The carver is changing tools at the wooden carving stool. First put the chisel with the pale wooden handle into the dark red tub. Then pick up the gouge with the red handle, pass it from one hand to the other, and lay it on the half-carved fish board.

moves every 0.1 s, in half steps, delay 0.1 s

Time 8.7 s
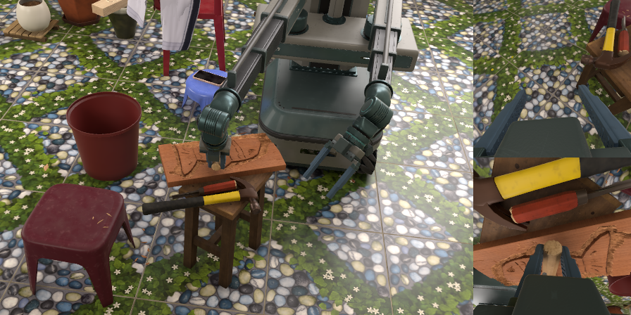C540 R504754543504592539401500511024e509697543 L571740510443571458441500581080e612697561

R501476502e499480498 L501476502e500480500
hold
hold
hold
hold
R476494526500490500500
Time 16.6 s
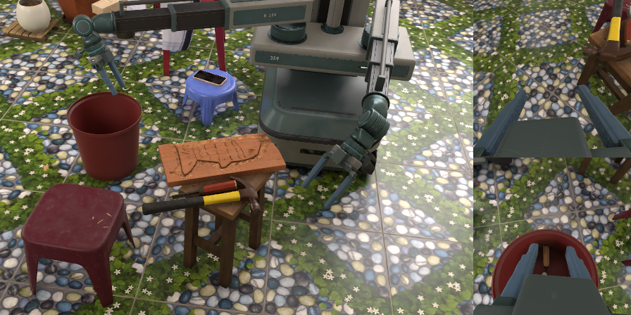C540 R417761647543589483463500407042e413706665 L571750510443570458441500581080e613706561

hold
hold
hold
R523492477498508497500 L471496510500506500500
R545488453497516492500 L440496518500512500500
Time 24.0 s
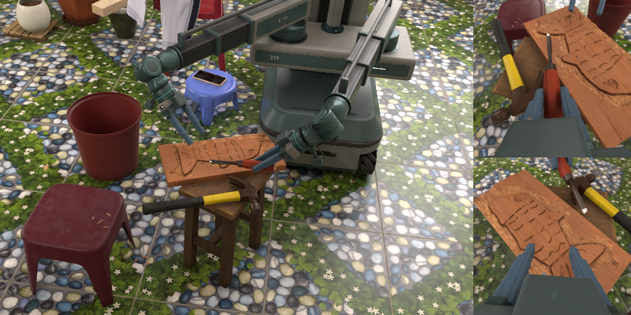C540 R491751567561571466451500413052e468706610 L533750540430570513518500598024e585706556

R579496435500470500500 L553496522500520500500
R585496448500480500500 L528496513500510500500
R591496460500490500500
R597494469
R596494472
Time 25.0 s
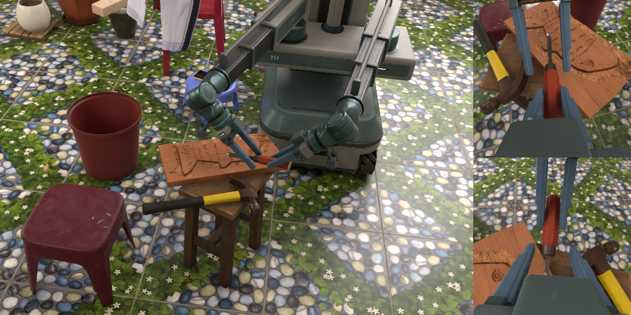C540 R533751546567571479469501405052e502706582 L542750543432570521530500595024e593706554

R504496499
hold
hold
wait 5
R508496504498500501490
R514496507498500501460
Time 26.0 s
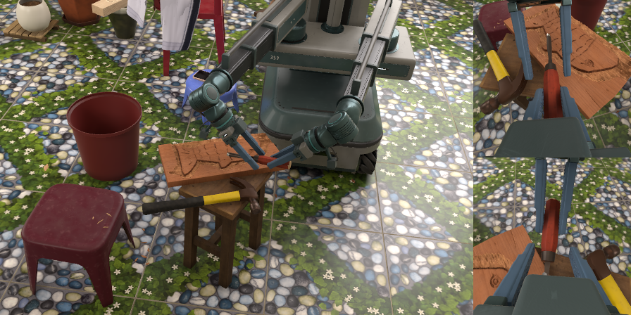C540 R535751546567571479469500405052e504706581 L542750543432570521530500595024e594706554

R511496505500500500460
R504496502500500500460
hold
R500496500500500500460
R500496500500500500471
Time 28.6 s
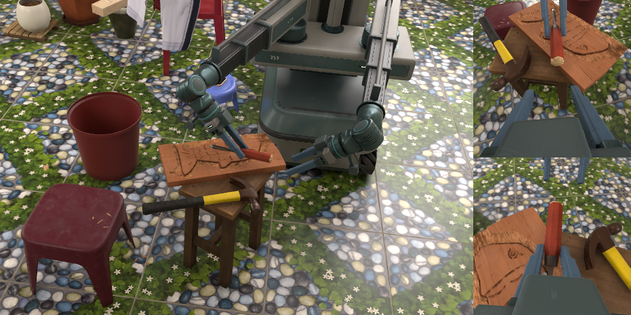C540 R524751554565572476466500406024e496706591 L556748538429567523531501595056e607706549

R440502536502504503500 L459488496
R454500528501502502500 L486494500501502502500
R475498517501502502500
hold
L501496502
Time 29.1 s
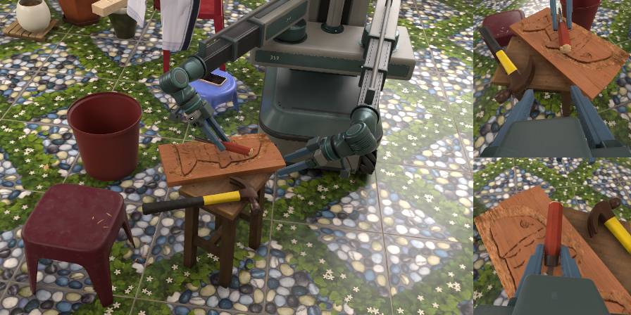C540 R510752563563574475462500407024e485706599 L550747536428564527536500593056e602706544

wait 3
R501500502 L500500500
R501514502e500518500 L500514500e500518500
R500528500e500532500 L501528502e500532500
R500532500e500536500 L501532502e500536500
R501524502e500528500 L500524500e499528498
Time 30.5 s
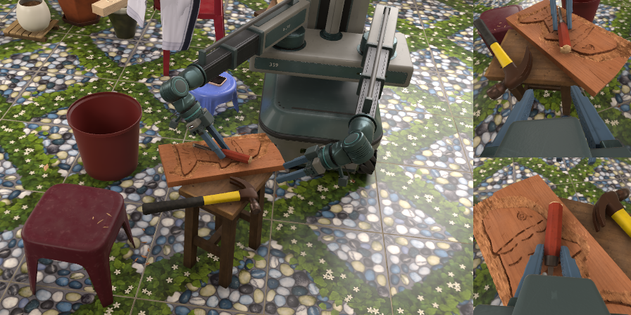C540 R510760563563574475462500407024e485713599 L550754536428564527536500593056e602713544

hold
hold
hold
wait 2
R501492502 L503492501
R501480502e500484500 L503480501e502484499
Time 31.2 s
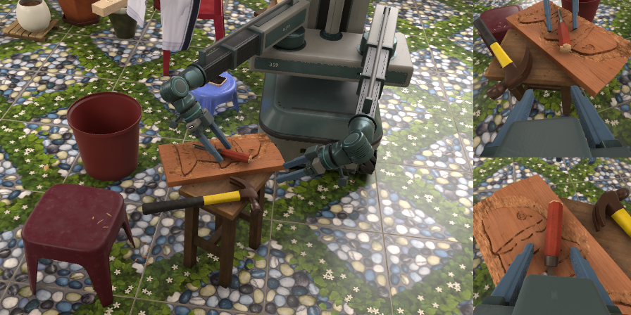C540 R510760563563574475462500407055e485713599 L550754536428564527536500593056e602713544

R500464500e500468500 L501464502e500468500
R500452500e498460501 L500450500e502460499
R501442502e495456503 L500442500e503456498
R501442502e495456503 L500442500e503456498
R500446500e498458501 L501444502e502458499
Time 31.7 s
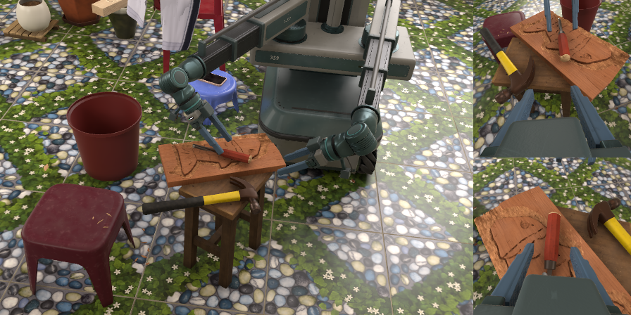C540 R510751563564573474462500407055e485705599 L550745536428563528536500593056e602705544

R500448500501500504500e500458500 L501448502e502458499
R500450500e500458500 L500450500e500458500
R501456502e503458498 L500456500e496458501
R501470502e503470498 L501470502e496470501
hold
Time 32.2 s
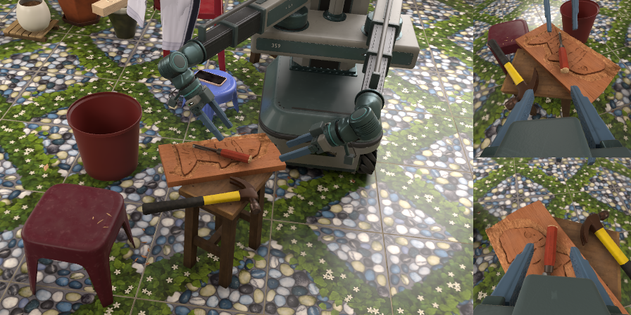C540 R510739563563573474462500407055e485692599 L550733536428563528536500593056e602692544

hold
L500498500
hold
hold
hold
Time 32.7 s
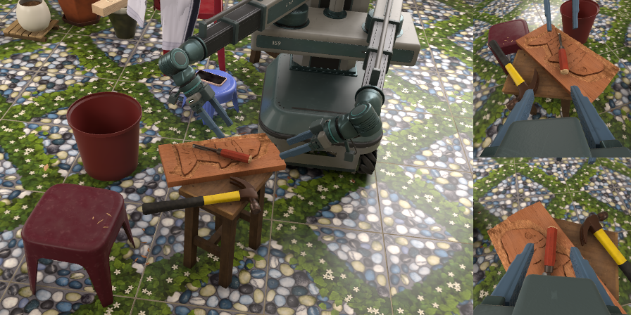C540 R510737563563574474462500407055e485691599 L550731536428564527536500593056e602691544

hold
hold
hold
hold
hold
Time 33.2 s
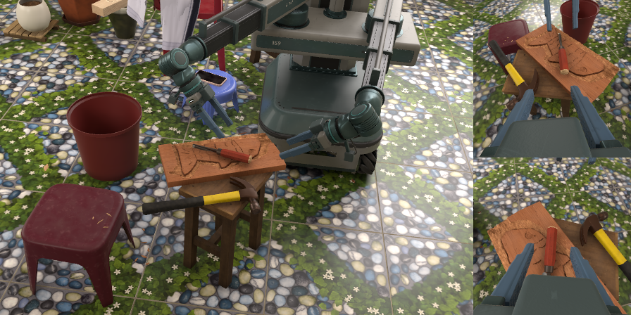C540 R510737563563574474462500407055e485691599 L550731536428564527536500593056e602691544

done
